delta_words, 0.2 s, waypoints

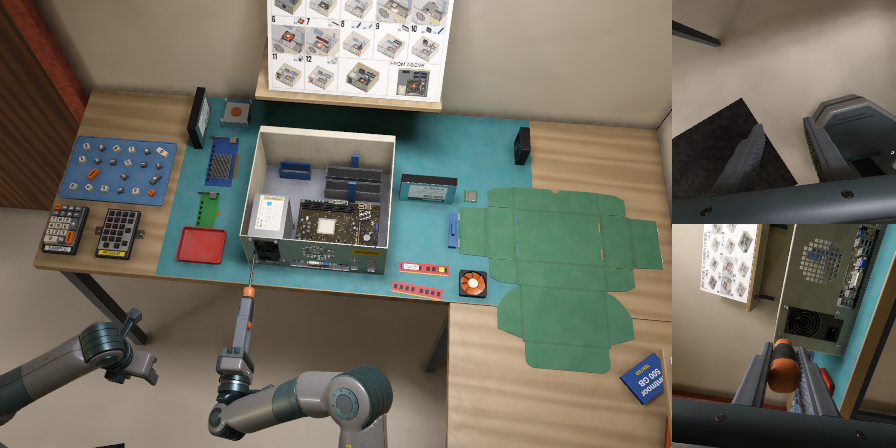R -220 1394 494, 9 2 100, 5 100 -3, 29. L -461 1440 345, 0 100 0, 97 0 -23, 50. Base. Camera 2401, -1 89 45, 100 1 0

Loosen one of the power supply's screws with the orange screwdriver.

R left 7 near 2 tipaway 3 cw 1 tipleft 34 close 9 L right 0 B500500500
